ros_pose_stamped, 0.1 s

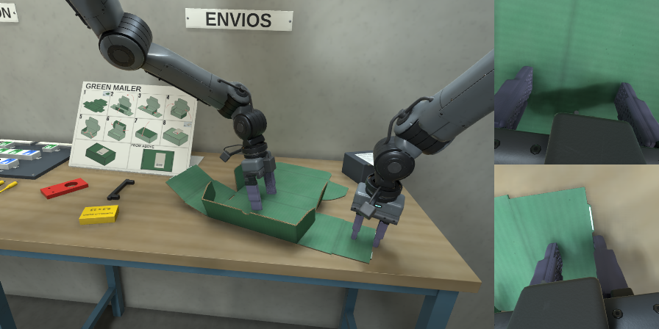R 349 -336 16, 14 9 -99, -3 -100 -9, 37. L 409 -61 18, -1 -25 -97, -100 2 0, 94. Base. Camera -317 -326 435, 84 37 -38, 42 -91 3
right_pose: {position: {x: 0.3488, y: -0.3357, z: 0.0163}, orientation: {x: -0.996, y: 0.019, z: -0.070, w: 0.044}}
right_gripper: {position: 0.0372}
left_pose: {position: {x: 0.4085, y: -0.0605, z: 0.0177}, orientation: {x: 0.694, y: -0.709, z: 0.088, w: 0.091}}
left_gripper: {position: 0.0935}
base: {forward: 0.0000, left: 0.0000, turn_left: 0.000}

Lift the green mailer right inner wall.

right_pose: {position: {x: 0.3488, y: -0.3269, z: 0.0183}, orientation: {x: -0.996, y: 0.019, z: -0.071, w: 0.054}}
right_gripper: {position: 0.0360}
left_pose: {position: {x: 0.4079, y: -0.0597, z: 0.0090}, orientation: {x: 0.695, y: -0.707, z: 0.092, w: 0.092}}
base: {forward: 0.0001, left: 0.0001, turn_left: 0.000}
